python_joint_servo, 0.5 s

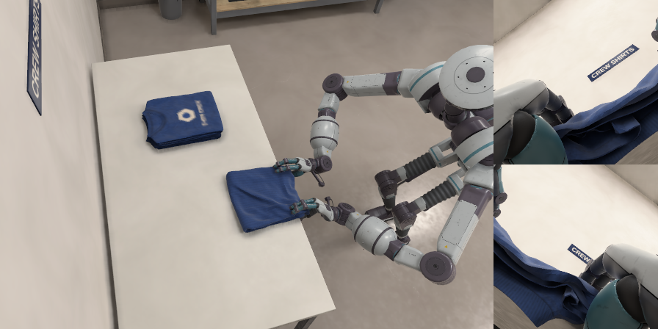R joints 84 43 -84 105 -68 -70 109, 828 -108 -12, 98 0 -22, 22 11 97, 79, tips 22 10 153, 30 108 155, 6 110 154. L joints 90 42 -92 104 -65 -77 114, 828 108 -12, 98 0 -21, -21 4 -98, 77, tips 22 -10 153, 30 -106 155, 6 -109 154. Torso joints 292. Base. Camera 1343 803 1509, -21 -54 -82, -96 28 6
right.servo_j([1.460, 0.752, -1.461, 1.829, -1.190, -1.217, 1.908])
right.gripper.move(0.079)
right.move_thumb(0.022, 0.010, 0.153)
right.move_index(0.030, 0.108, 0.155)
right.move_middle(0.006, 0.110, 0.154)
left.servo_j([1.563, 0.738, -1.602, 1.818, -1.140, -1.344, 1.991])
left.gripper.move(0.077)
left.move_thumb(0.022, -0.010, 0.153)
left.move_index(0.030, -0.106, 0.155)
left.move_middle(0.006, -0.109, 0.154)
torso.move(0.292)
base.move(0.000, 0.000, 0.000)

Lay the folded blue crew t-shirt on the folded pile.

right.gripper.move(0.073)
right.move_thumb(0.022, 0.012, 0.153)
right.move_index(0.030, 0.104, 0.155)
right.move_middle(0.006, 0.106, 0.155)
left.gripper.move(0.073)
left.move_thumb(0.022, -0.012, 0.153)
left.move_index(0.030, -0.104, 0.155)
left.move_middle(0.006, -0.105, 0.154)
